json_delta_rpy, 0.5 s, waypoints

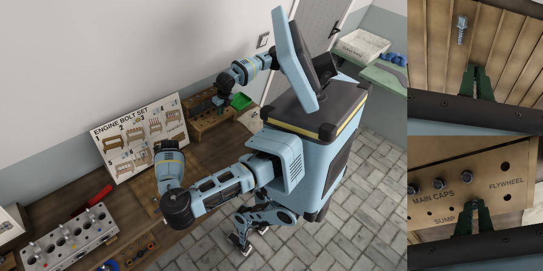R 452 -15 111, -1 0 -100, -11 -99 0, 11. L 381 396 23, 1 -1 -100, -10 -99 1, 6. Base. Camera -87 753 1002, 42 -50 -76, -71 -70 7

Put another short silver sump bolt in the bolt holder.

{"right": {"position": {"x": -1.5, "y": 3.6, "z": 16.3}, "grip": 0.27}, "left": {"position": {"x": 4.9, "y": -20.9, "z": 51.5}, "rotation": {"roll": -2.7, "pitch": 4.1, "yaw": 4.9}, "grip": 0.00}, "base": {"forward": -0.1, "left": -0.1, "turn_left": 0.0}}
